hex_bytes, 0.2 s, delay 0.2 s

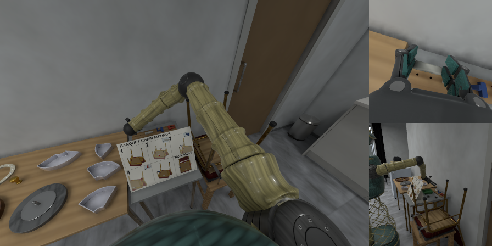R -402 679 737, -27 64 72, 94 -1 35, 67. Camera 1515, 0 65 76, 100 0 0

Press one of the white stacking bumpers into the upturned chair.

83E8477BE8008008007DE
